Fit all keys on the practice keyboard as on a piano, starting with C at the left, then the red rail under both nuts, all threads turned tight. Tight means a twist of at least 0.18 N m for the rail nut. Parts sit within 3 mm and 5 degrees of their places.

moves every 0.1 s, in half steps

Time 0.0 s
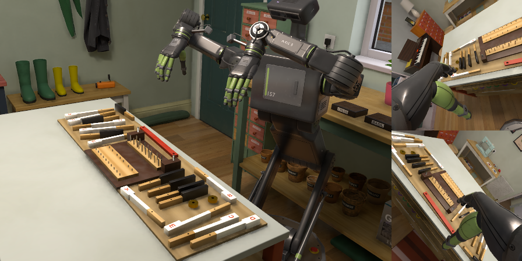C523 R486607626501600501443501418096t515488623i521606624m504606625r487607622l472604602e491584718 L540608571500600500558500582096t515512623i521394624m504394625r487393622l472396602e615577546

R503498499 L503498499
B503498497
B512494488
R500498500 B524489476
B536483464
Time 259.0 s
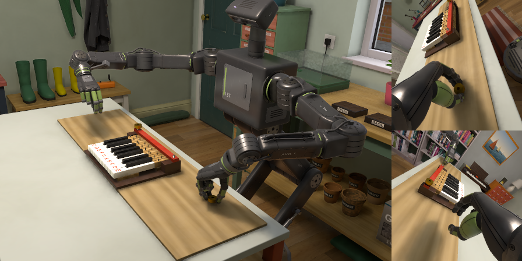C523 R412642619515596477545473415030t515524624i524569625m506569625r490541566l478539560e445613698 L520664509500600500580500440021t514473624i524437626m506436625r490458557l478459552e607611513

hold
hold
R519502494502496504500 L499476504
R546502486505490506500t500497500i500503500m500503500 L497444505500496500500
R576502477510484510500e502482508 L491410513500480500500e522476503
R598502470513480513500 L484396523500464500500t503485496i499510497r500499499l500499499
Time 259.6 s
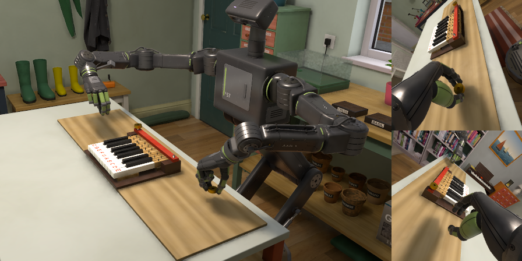C523 R418642616513597481550477417033t515523624i524570625m506571625r490541566l478539560e446613701 L520656509500600500582500442021t514473624i524437626m506436625r490458556l478459551e608609513

R607500467513478513500i500501500 L480424532500446500500t503484496m500505498
R607500467514478512500 L474468538501432498500t503482495i498511497m500506498
R602502468515480510500 L470492540501424498500t503481495
R591506470515482510500e485478444 L469498542501424498500i497512496
R562516480510486507500e487482448 L469502542503424499500m499507497
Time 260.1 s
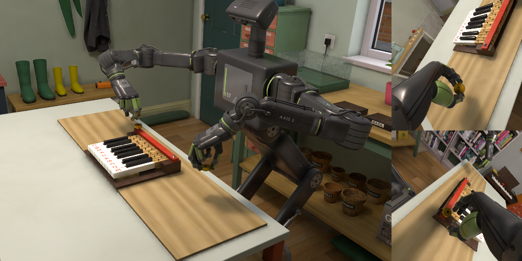C523 R449642607502600497568497427035t515521624i524572625m506572625r490541566l478539560e445610699 L514643518501600500600499503021t514472624i524436626m506436625r490457556l478458551e608606513

R533522491505492503500 L469502542502424501500
R511518498 L469502542500426500500
L467502541501424498500
L467502541501424498500e438494492
L470502540500424500500e429488498
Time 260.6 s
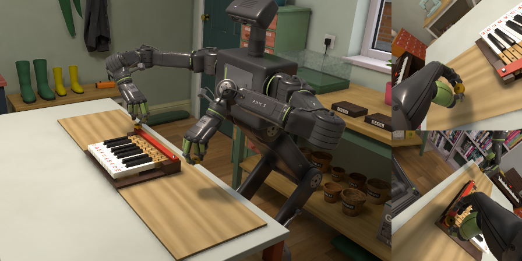C523 R453645606501600500571499429035t515521624i524572625m506572625r490541566l478539560e445610698 L507643527500600500579500562021t514472625i524437626m505437625r490457556l478458551e586604509

L470502540500424500500
R499502502 L470502540501424498500e422476512
L470502540501424498500e432450519
L470500540500424500500e441434525
L471500538500422500500e449430533
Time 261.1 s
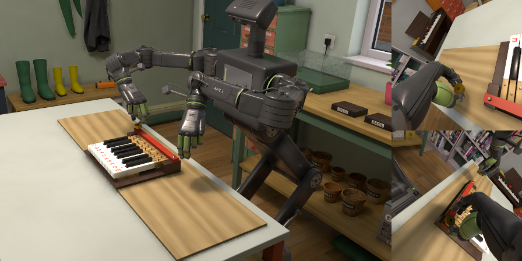C523 R453645606501600500571499429035t515521624i524572625m506572625r490541566l478539560e445610697 L500643537500600500520500598021t514472625i524437626m505437625r490457556l478458551e554592516

L472500537500424500500e457432538
L472500537500424500500e463434543
L471500539500424500500e468438546
L472498537502428501500e477446545
L477500533502438501500m501506498e487456537
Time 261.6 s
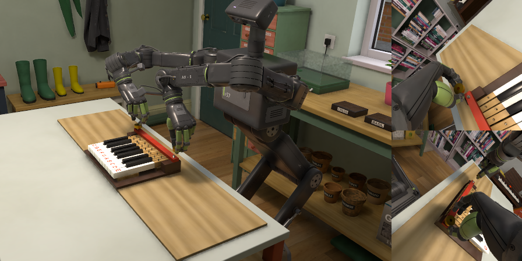C523 R453645606501600500571499429035t515521624i524572625m506572625r490541566l478539560e445610697 L492643548500600501446500584021t514472625i524437626m505437625r490457556l478458551e535575535

L485512521500458500500e499472519
L492524512500476500500e509496494
L497520505500490500500
L498508503t502484496i499511497m499505499
Lt502487497i499510497m499504499
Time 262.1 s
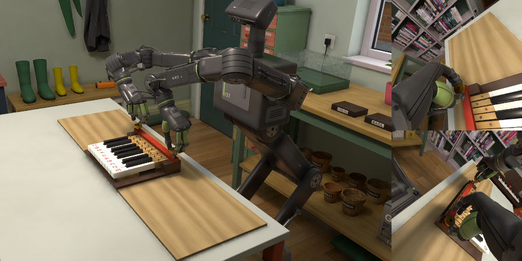C523 R453645605501600500571499429035t515521624i524572625m506572625r490541566l478539560e445610697 L490647550500600501429500570021t514472625i524437626m506436625r490457556l478458551e530572542

hold
Lm500504498
Li498509497
hold
hold
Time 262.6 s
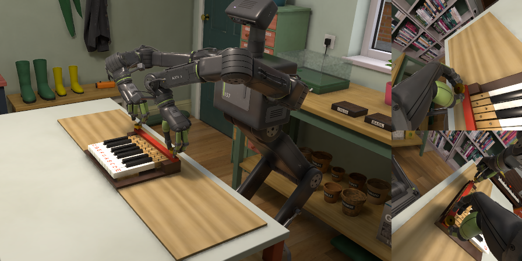C523 R453645606501600500571499429035t515521624i524572625m506572625r490541566l478539560e445610697 L490647551500600501429500570021t514473625i524437626m506436625r490457556l478458551e530572542

L498500499
hold
R501502503
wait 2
R499502504
R499506504
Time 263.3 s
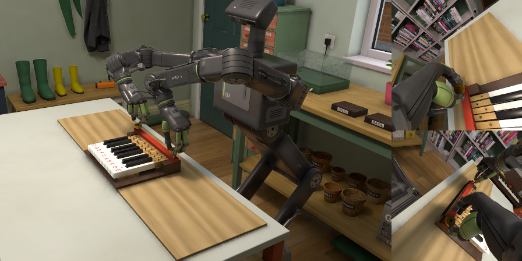C523 R454645606501600500571499429035t515521624i524572625m506572625r490541566l478539560e445610697 L490647550500600501429500570021t514473625i524437626m506436625r490457556l478458551e530572541

R499512504 L498504503
R499516504 L498510503
R498518503 L498512503
R499518502498498499500 L499510502
R499516502 L497506501
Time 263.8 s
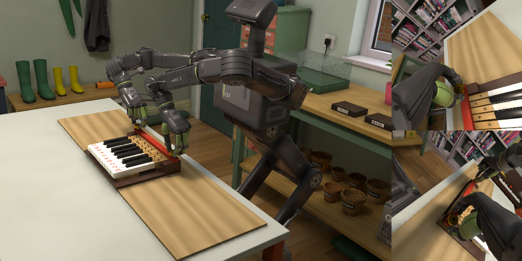C523 R453648606501600499571499430035t515521624i524572625m506572625r490541566l478539560e445612698 L490649551500600501429500570021t514473625i524437626m506436625r490457556l478458551e529574541

R501512503500500500500
R499508504 L499500502
R498506503 L501500503t503486496
L499500504
Rt500505500i500495500m500495500
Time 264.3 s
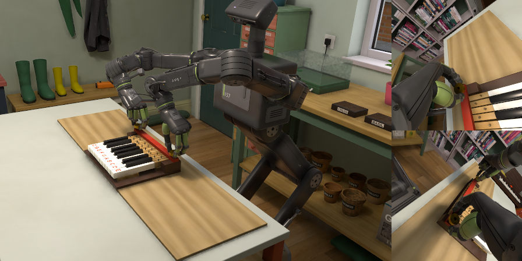C523 R453650606501600500571499430035t515522624i524572625m506572625r490541566l478539560e445612698 L490649551500600501429500570021t515472624i524436626m506436625r490457556l478458551e529574541

R501502503 L497500505
Ri500495500m500495500 L496500502
Rt500503500i500495500m500495500
Rt500498500i500495500m500495500 Lt502487497i498511497
Rt500498500i500495500m500495500 L499502502
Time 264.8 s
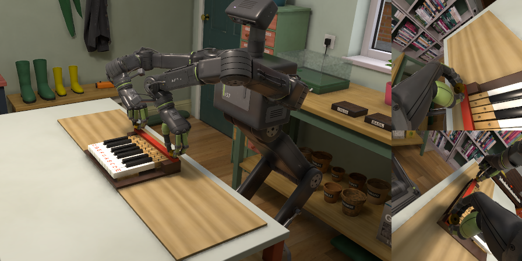C523 R454650606501600500571499430024t515525624i524564626m506564626r490541566l478539560e445612698 L490649551500600501429500570021t515472624i525436626m506436625r490457556l478458551e529574541

Rt500504499i499498499m500498499
Rt501514497i499494498m500495497r500500498l501501498 L499500502i498510497
Rt502522494i498490497m500491496r500500497
Rt502523493i498488496m500489495l501501497
Rt502522493i498487495r500500497
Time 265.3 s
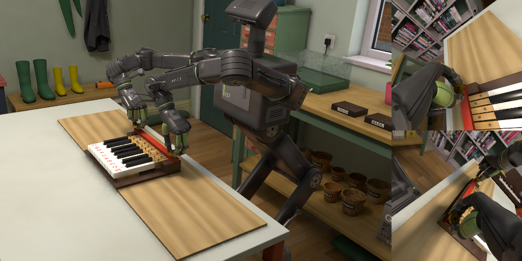C523 R453650606501600500571499430020t515528624i524563625m506563625r490541563l479540557e445612698 L490649551500600501429500570021t515472625i524436626m506436625r490457556l478458551e529574541

Rm500489495r500500497l501500498
Rt503522493i498487496l500500498
R499502504500524500500t503521494i498488497m499490496r500500497l500500498 L499502502500522500500
R498504503500566500500t502519495i498489497l500500498e504476519 L499502502500564500500
R499504504500590500500t502518495m499491497r500501497l500501498 L498500503500590500500
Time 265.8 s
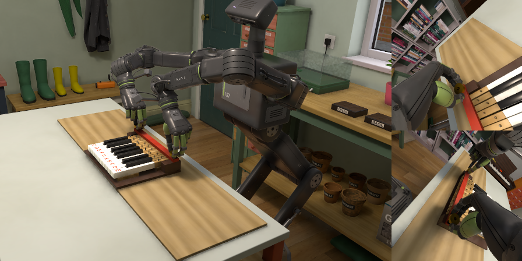C523 R453650606501600500546500411020t515528624i524564626m505563625r490541559l479540554e447611703 L490649550500600501453499588021t515473625i524437626m506436625r490457556l478458551e531572540

R499504504500592500500t502517495m500492497l500501498 L496500502498592499500t503484496i498510497
R498504503498588499500i499489497r500501498l500501498 L496500502498588499500t503482495i498511497m500505499e574482449
R498504503498586499500i499490497r500501498 L496500502500584500500t503481494i498512496m500506498
R499504504500584500500t503516496l500501499 L496500502500584500500
R499504504500588500500 L496500502500586500500t502484495i498511496m500504498e600502432
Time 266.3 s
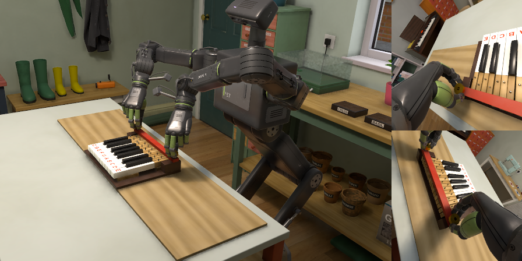C523 R454650606500600500467500405020t514528624i524563626m506563625r490542556l478542551e449607710 L490649550501600500533499594021t515473625i524437626m506437625r490457556l478458551e542569532

R498504503500592500500 L496500502500590500500t502486497i499509498m500503499
R498504503500598500500 L498500503500596500500t503485496e625520428
R501504503500602500500 L498500503500600500500t503483495i499510497m500504498
R499504504500602500500 L498500503500600500500t503485496i498509497m500503499e632538438
R501504503502592501500e482482349 L496500502502592501500
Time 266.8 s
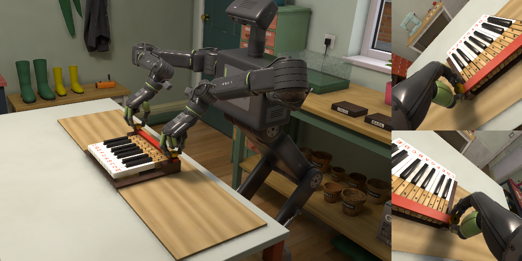C523 R453650606500600500405500468020t514528624i524563626m506563625r490542556l478542551e444606693 L490649551501600500594499533021t515473625i524437626m506437625r490457556l478458551e563572520

R501504503503582499500e494456353 L498502503500584500500t503483496i498510497m500504499
R501504503503576499500e503434369 L498502503500576500500t503481495i498511497m500505498
R499504504503570499500t505515496m500492497r500501500e512434375 L497500505500570500500t502480494
R501504503503568499500e518436384 L497500505502566501500i498512496e557564469
R501504503503568499500e525436389 L497502505502568501500e550594462
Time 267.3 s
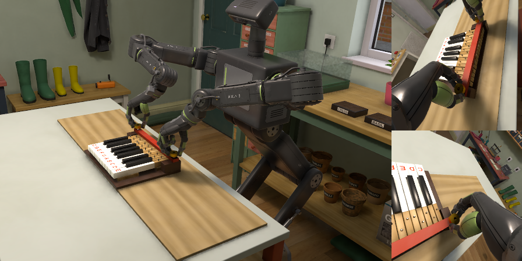C523 R453650606500600501406499534020t515528624i524564626m506563625r490543556l478542551e444593673 L490649551501600500594499467021t515473625i524438626m506438625r490457556l478458551e573578515

R501504503503572499500e532438393 L498502503500572500500e538606465
R501504503501574498500e538438398 L498502503500576500500e520602475
R501504503501582498500e547434399 L499502504500584500500e501594484
R501504503501596498500t502515496e556434397 L499502504500596500500t502481495i498510497
R499504502500576500500t500507498i499495499m500497499e550452413 L499502504501578498500t501491498i499505498m500502499
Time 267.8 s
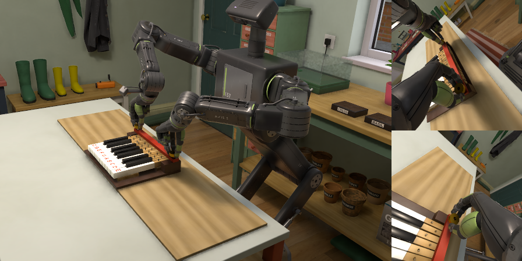C523 R453650606500600502457498590020t516528624i524564626m506562625r490543556l478542551e452577658 L490649551500600500545500411021t515473625i524437626m506437625r490457556l478458551e567598511

R499504502500536500500t499500500i500501500m500501500 L498502506501538498500t500501500i500501500m500501500
Rt500498500i500503500m500503500 Lt499503500i500498500m500498500
Rt501496500i500504500m500504500 L499502504498502499500t499504500i500496500m500495500
Rt501494500i500507500m500507500r500499502l500499502 Lt499506499i500490499m500491500r500501502l500501502
Rt500496500r500499504 Lt500504499i499493499m500494500r500501504l500501503
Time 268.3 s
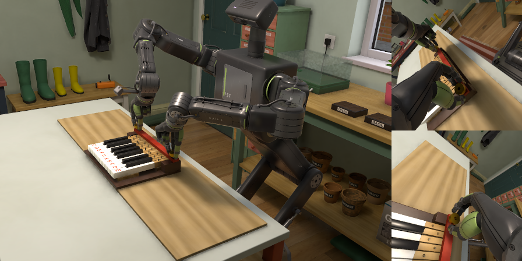C523 R453650606500600502464499593030t516523624i524569626m506568625r490543556l478542552e454574655 L489649551500600500537500407031t515478625i525432626m506432625r490458556l478458551e563600512

Ri499503499l501498505 Lt500501500r500503505l501502506
Rr500499506l501499503 Lt500498500m500499500r500501506l501501503
hold
Rt500501500r500499505l500500502 Li500501500r500500504l500500502
Rr500500502 Lr500500502
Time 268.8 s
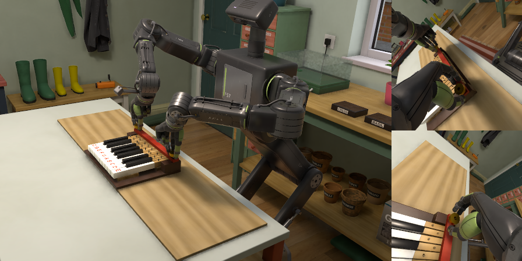C523 R453650606500600502464499593035t515522624i523572625m506571625r490541565l478540557e454574655 L489649551500600500537500407035t515478624i524428625m506429625r490460564l478460557e563600512

Rr500500502 Lr500500502
Rl500500502 Ll500500502
hold
hold
R497500505l501499501 Ll501501501
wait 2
R499502504500494500500e521488459 L501500503500494500500
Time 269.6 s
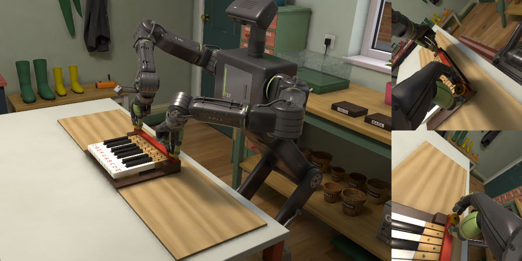C523 R453650606500600502464499593034t516522624i523572625m506571625r490541566l479539560e454574655 L489649551500600500537500407034t515478624i524429625m506429625r490460566l479461560e563600512

R498500503500456500500e524474468 L502500501498456499500
R498500503500418500500 L501500498498418499500
R499500504500410500500 L503500502499410502500e593478488
R499500504499416502500e511478502 L501500506499416502500
R498500503499422502500 L498500506500420500500
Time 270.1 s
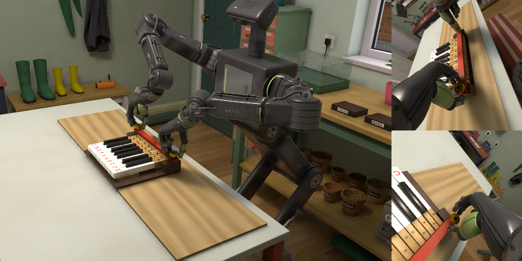C523 R453650606500600502416499554034t516522624i523572625m506571625r490541566l479539560e454569662 L490649550501600499584499446034t515478624i524429625m506429625r490460566l479461560e574592511

R496500502500424500500 L497500505503422499500
R496504502500426500500 L498502503501424498500
R498502503500424500500e503492524 L498502503500422500500e523488499
R498500503498420499500 L497502505500418500500
R497500505498416499500e500502543 L497502505500414500500
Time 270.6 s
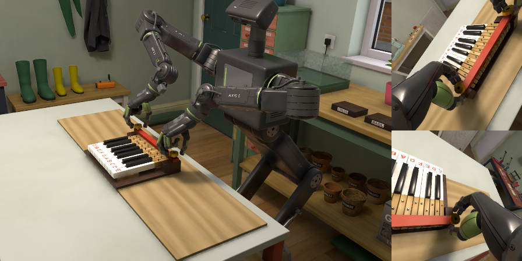C523 R454650606500600501401500484034t516522624i523572625m506571625r490541566l479539560e452570680 L490649551501600500599499516034t515478624i524429625m506429625r490460566l479461560e570586513

R495502504500406500500 L495500504500404500500
R495502504500400500500 L496500502500398500500e457486517
R497502505500406500500 L496502502498404499500
R495502507500414500500 L497502501499412497500
R495502504500422500500 L500502500501420498500e474498514
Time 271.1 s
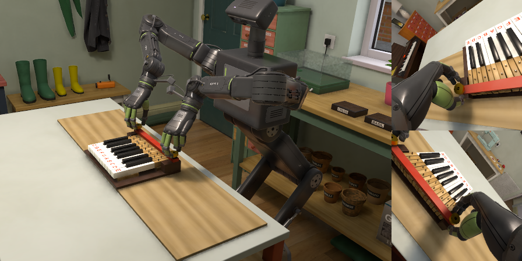C523 R454650606500600501448501415034t516522624i523572625m506571625r490541566l479539560e452578703 L490649551500600500552500585034t515478624i524429625m506429625r490460566l479461560e549581522

R496500502498430499500 L500502500500428500500
R496500502500436500500e488512482 L497502501498434499500e488498507
R495502504500436500500e479538481 L496504502501438498500e493486510
R495502504500432500500e475554473 L496502502500436500500e497472515
R498502503498430499500e473558462 L498500503498432499500e497474515
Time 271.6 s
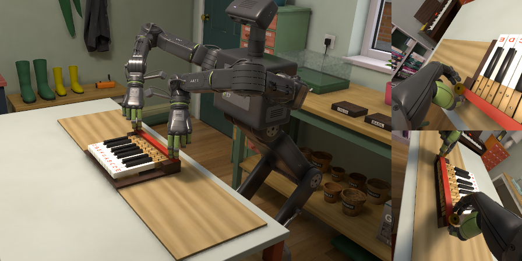C523 R453650606501600500500500400034t516522624i523572625m506571625r490541566l479539560e451589708 L490649551500600501498499600034t515478624i524429625m506429625r490460566l479461560e537577532

R501502503500426500500e470556448 L499500502498428499500e499472516
R498502503500414500500 L497500501500416500500e498468521
R499502502500408500500t499504500i500497500m500495500 L497500501500410500500t500495500i500504500m500504500e500484510
R500500500497438501500e479512428 L497500501500440500500
R500502500497476501500t500504500i500497500m500495500 L499502502500478500500i500504500m501504500
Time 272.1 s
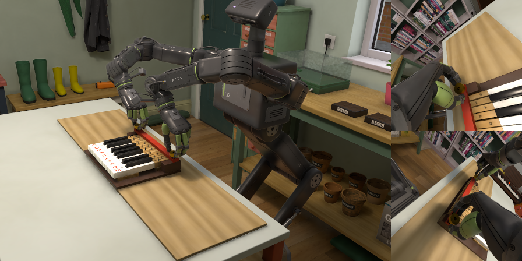C523 R453650606501600500568499426030t515524624i523570625m506569625r490541566l479539560e445601699 L490649551501600500432500573030t515476624i524431625m506431625r490460566l479461560e529573542

R499502504500496500500t500504500i500497500m500495500 Lt500496500i500504500m501504500
Rt500499500i500497500m500495500 Lt500496500i500504500m500504500
Ri500497501m501500500 L498500503500500500500t500501500i500504500m500499500
Ri500497500m500500499 Lt500497499i500501500m500501500
Ri500496500 Lt501490497i499503499m500504498r500500498l500500498
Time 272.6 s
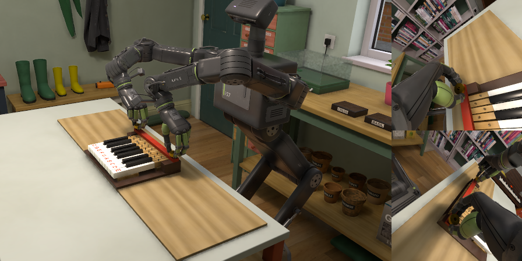C523 R454650606501600500571499430026t515525624i523566626m507565626r490541566l479539560e445602698 L490649551500600501429500570024t515473625i524435625m506433625r490460566l479461560e529573542

R498502503i500495500 Lt501484496i499505498m499507498r500500497
Rt500501500i500499500 Lt500489497m499505498l501500497
Rt501508499i499497499m500496499r500500499l500500499 Lt500489497m500506498r500500497
Rt501514497i499494498m500493498r500500497l500500497 Lr500500497l501499497
Rt501514497i499493498l501500497 Li499506499
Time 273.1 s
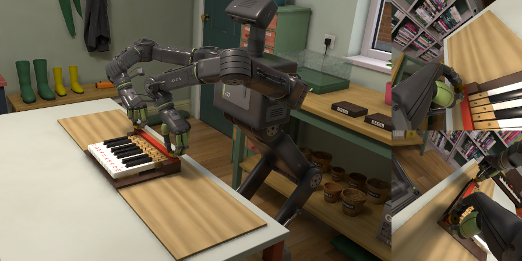C523 R453650606501600500571499429022t515528624i524564626m506565625r490541565l479539558e445602698 L490649551500600501429500570021t515471624i524435625m506434625r490460562l479461556e529573542

Rt501510497i499495498m500495498r500500497 Lt500489497r500500497l500500498
R498502503500506500500r500500497l501501497 L499500502500506500500t500488497m499507498l500500498
R498502503500542500500 L499500502500542500500r500499497l500500498
R498502503500578500500r500500497l500500498e510464521 L499500502500578500500t500487497i499506498l500499498
R498502503499588502500t500510498i499494499m500494498r500500497l500500498 L501500503499588502500t501486496i499506498
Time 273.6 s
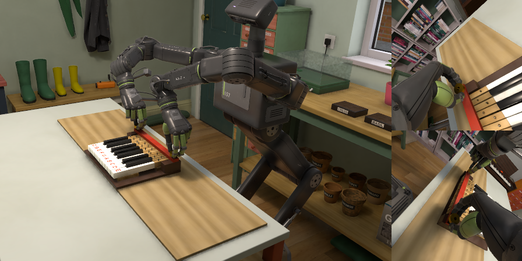C523 R453650606501600500547500412021t516528624i524564625m506565625r491540561l479540554e447600704 L490649551501600501452499588021t515471624i523436625m506435625r490459558l479460552e532571540

R498500503499580502500t500511497i499493498m500493498l500500498e508450503 L501500503500580500500t501484495i499507497m500507497r499499499l500499499e566480453
R498500503498574499500t500513496i499492497m499492497r499501497l500501498 L499502502498574499500t500484495i499507498l500499499
R498502503498572499500t500514496 L499502502498572499500t499484495r500499499
R498502503500572500500i499492498l500501499 L499500502500570500500r500499499
R498502503500572500500m500492497r500501499l500501499e485480448 L499500502500570500500
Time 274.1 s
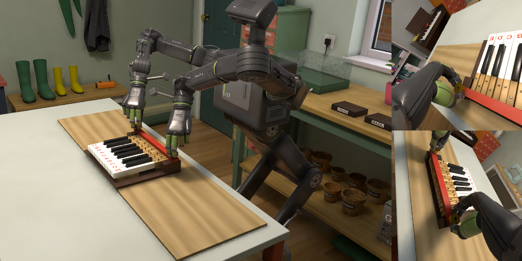C523 R454650606500600500479500402021t515529624i524564625m506565625r490541557l479541552e450592710 L490649551501600501521499598021t516471624i523435625m506435625r490458556l478458551e542568533

R496502502500578500500 L499500502500576500500e599504437
R496500502500586500500 L499500502500584500500
R495500504500594500500r500502499 L500502500500592500500t498485496r500499500e626524429
R496502502498602499500 L498502499500600500500
R498502503498598499500 L498500499500598500500e630540441
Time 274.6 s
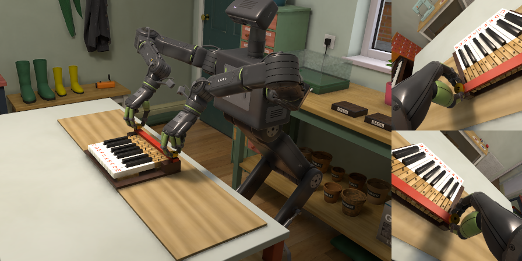C523 R453650606500600500414500448021t515528624i524563625m506565625r490543556l478541551e446590696 L490649551502600500586498552021t516471624i523436625m506435625r490457556l478458551e561571522

R497502505500588500500 L498502499502588501500
R497502505502582501500t501509498i499495499m500494498e500470365 L499502502502580501500
R497502505502576501500 L497502501500572500500
R497502505501568498500t501509498e516468385 L497502501502566501500e565548472
R497502505501564498500e527450393 L497502501502564501500e560574466
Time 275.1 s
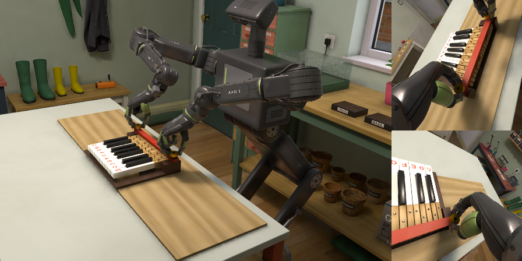C523 R453650606500600501402500519021t515528624i524563625m506565625r490543556l478541551e446585674 L490649551502600500598498481021t515470624i523436625m506434625r490457556l478458551e573577516

R498502503500566500500e537438392 L497502501502566501500e548594465
R499502504500572500500e542444396 L497502501500570500500e533602469
R498502506500576500500e543454401 L497502501500574500500e517600478
R498504506500584500500e543470406 L497504501503584499500
R498502506500592500500e539482411 L497502501503594499500t499486496m500507498
